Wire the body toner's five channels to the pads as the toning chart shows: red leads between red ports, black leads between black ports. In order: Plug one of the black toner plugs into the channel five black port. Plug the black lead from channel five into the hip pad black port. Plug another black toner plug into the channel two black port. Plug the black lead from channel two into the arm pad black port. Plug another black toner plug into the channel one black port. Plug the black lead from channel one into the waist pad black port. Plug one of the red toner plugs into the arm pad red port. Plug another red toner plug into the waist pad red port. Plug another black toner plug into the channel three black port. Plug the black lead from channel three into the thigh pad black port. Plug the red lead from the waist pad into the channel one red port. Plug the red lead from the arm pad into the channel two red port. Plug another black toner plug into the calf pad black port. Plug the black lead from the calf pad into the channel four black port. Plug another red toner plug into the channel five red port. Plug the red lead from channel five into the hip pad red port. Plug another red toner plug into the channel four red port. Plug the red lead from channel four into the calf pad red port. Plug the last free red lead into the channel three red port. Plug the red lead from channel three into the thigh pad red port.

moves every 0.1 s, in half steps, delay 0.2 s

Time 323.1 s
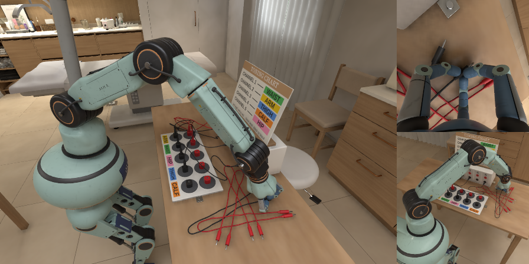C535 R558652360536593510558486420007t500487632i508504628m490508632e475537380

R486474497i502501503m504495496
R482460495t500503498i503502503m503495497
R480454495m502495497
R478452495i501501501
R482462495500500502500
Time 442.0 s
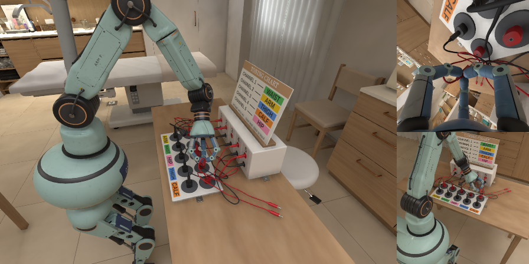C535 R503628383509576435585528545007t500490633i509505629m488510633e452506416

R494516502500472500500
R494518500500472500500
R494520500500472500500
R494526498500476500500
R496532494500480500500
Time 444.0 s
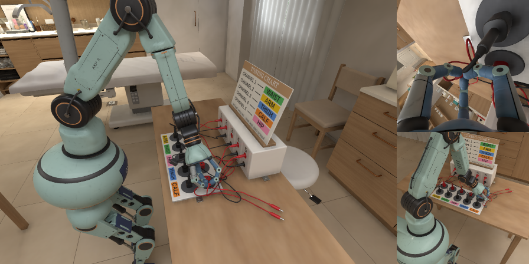C535 R507639365532575442563528572007t500490633i508505628m488510633e458510405

hold
hold
hold
hold
R498484500
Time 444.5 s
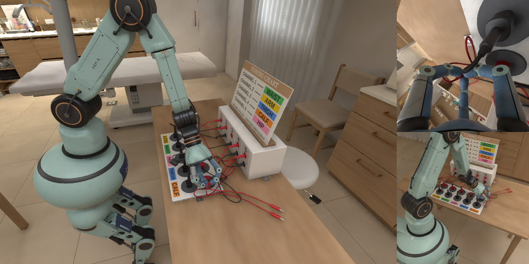C535 R507639365532575442563528572007t500490633i509505629m488510633e458510405

R496468500
R498462502
R500462508
R503468518
R503476528
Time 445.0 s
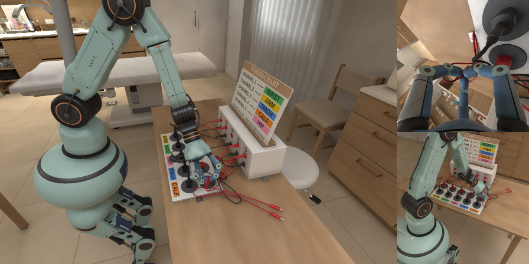C535 R506632365532575442563528572007t500490633i509505630m488510633e451504406

R503488536
R501496538
R501506536
R499512532
R499508518
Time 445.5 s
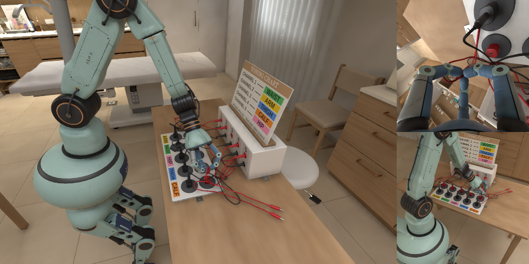C535 R507628374532575442563528572007t500490633i509505630m488510633e449503410

hold
hold
R502510498502496504500
R504518496504494506500
R506520494504494508500
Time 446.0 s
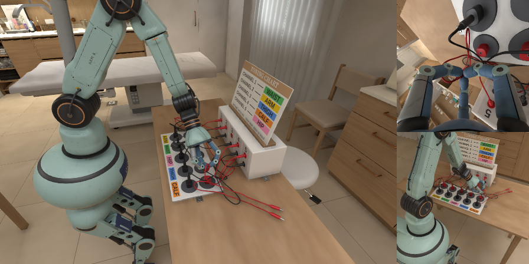C535 R507630377532575443563528572007t500490633i509505630m488510633e450504411

R506518496504494508500
R504510498
R502504500502500502500
hold
hold
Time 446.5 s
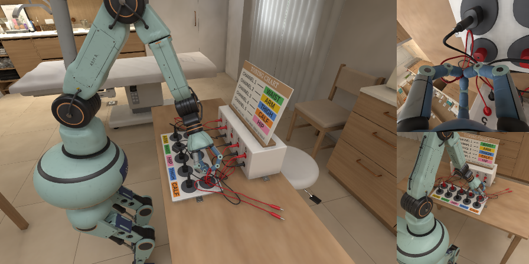C535 R508634377530579446558530576007t500490633i509505630m488510633e453506410

hold
Ri499500500m504495497
hold
R498502500
R492508502
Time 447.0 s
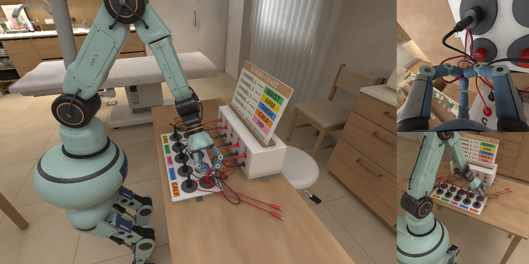C535 R508634377529579446558530576007t500490633i509505630m488510633e453506410

R490514504
R496516500
R506512498
R508510496
R506508498
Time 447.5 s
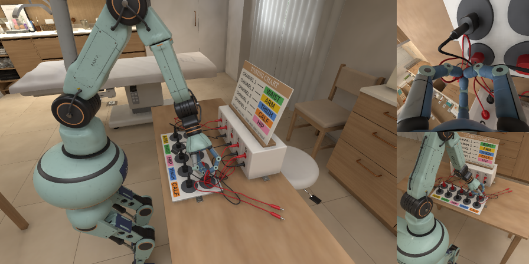C535 R507637377529579446558530576007t500490633i509505630m488509633e455507410

R504506500
R500504502
R498502504504498502500
R496500508508498504500
R494500508510500506500t500505497m505495496
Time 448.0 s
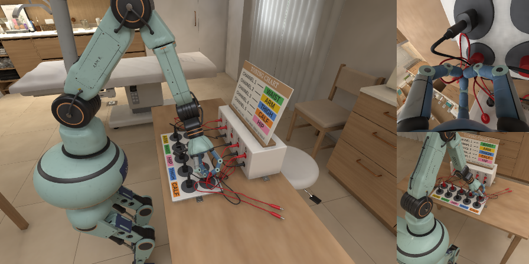C535 R508639377529580447557530576007t500490633i508505629m488509633e456508410

R494500510510500506500
R494504512510498506500m506495496
R494506512508498506500t500506496i499499499
R496506510m507494496
R498506506
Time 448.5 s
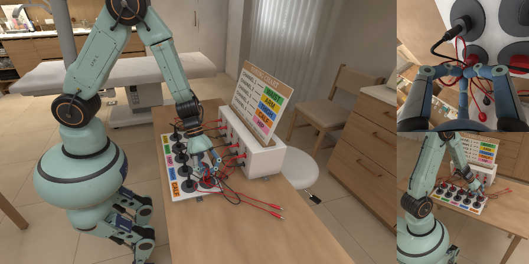C535 R506639379526585454555526579007t500490633i508505630m488509633e454506409

R498506502502500500500
R500506498
hold
hold
hold
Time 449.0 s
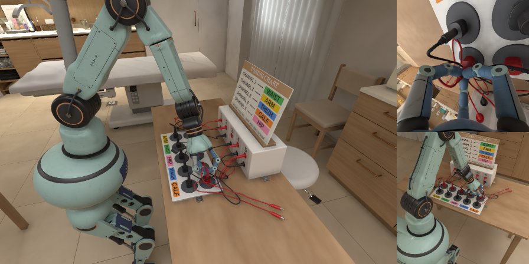C535 R506640380525586455555525579006t500490633i507504629m488509633e454507409

R500506500t500511492i493496495m513490490
R500510500t500514489i490494492m516488486
R500510500t500509493i495497496m512490490
R500508502t500500497i503502501m503495496
Rt500493500i509505505m497499500
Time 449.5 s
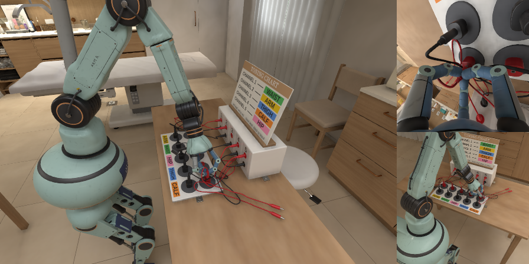C535 R506640380525586455555525579005t500490633i505503628m489509633e455507409

Rt500493500m496500500
Rt500493501m496501501
Rt500497500i503502501
Rm499500500
R500496500t500501500
